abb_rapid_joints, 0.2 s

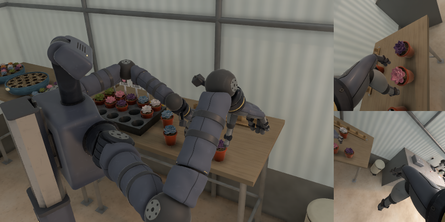R joints 63 101 -19 113 101 -92 20, 364 -450 389, 0 0 -100, 100 0 0, 96, tips 15 -12 123, 21 106 124, 4 106 125, -13 107 122, -28 104 102. L joints 95 11 -103 97 52 -72 63, 551 -46 115, 13 25 -96, -88 47 0, 83, tips 15 2 124, 24 -96 126, 6 -96 126, -10 -40 66, -21 -39 59. Torso joints 650. Base. Camera -200 -906 875, 50 72 -49, 80 -59 -6
T_ROB_R: MoveAbsJ [62.6,100.5,-19.4,113.4,101.3,-92.2,19.6], vmax, fine, tool0;
T_ROB_R: g_MoveTo 96.0;
T_ROB_R: Set_thumb [14.9,-12.1,123.1];
T_ROB_R: Set_index [21.1,105.7,124.2];
T_ROB_R: Set_middle [4.0,106.3,125.3];
T_ROB_R: Set_ring [-12.5,106.7,121.6];
T_ROB_R: Set_little [-28.2,104.4,102.2];
T_ROB_L: MoveAbsJ [95.1,10.7,-103.4,97.3,52.3,-72.4,63.5], vmax, fine, tool0;
T_ROB_L: g_MoveTo 83.0;
T_ROB_L: Set_thumb [15.1,2.3,124.5];
T_ROB_L: Set_index [23.9,-95.6,125.5];
T_ROB_L: Set_middle [6.5,-95.9,125.6];
T_ROB_L: Set_ring [-9.7,-40.5,66.1];
T_ROB_L: Set_little [-21.0,-39.4,59.2];
Set_torso [650.1];
Set_base [0.0,0.0,0.0];

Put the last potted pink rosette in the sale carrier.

T_ROB_R: MoveAbsJ [62.6,100.5,-19.4,113.4,101.3,-92.3,19.6], vmax, fine, tool0;
T_ROB_R: Set_thumb [14.9,-12.0,123.1];
T_ROB_L: MoveAbsJ [95.1,10.9,-103.4,97.5,52.3,-72.3,63.5], vmax, fine, tool0;
T_ROB_L: g_MoveTo 83.2;
T_ROB_L: Set_thumb [15.2,1.9,124.4];
T_ROB_L: Set_index [23.9,-95.7,125.5];
T_ROB_L: Set_middle [6.4,-96.1,125.6];
T_ROB_L: Set_ring [-9.7,-40.7,65.9];
T_ROB_L: Set_little [-20.8,-39.4,59.2];
